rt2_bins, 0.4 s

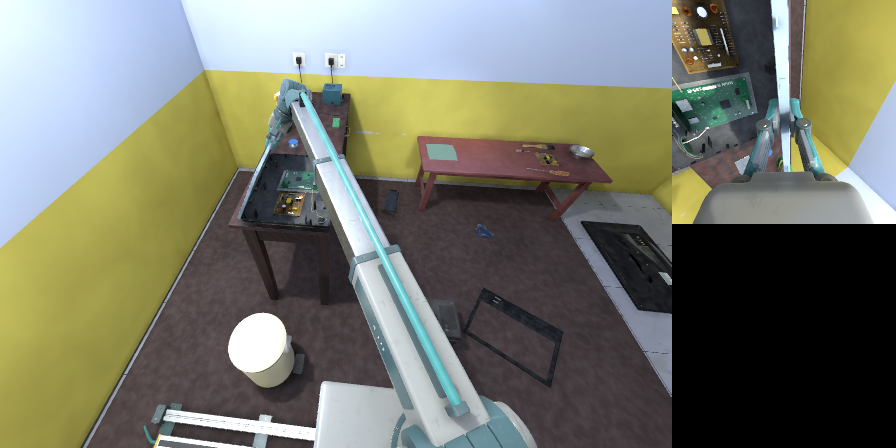R 915 520 1001, -1 49 -87, 0 87 49, 10. Base. Head 6 49. Camera 34 179 1575, 65 6 -75, 10 -100 0

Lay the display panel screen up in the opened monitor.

0 128 89 95 184 128 128 255 128 128 128 128 128
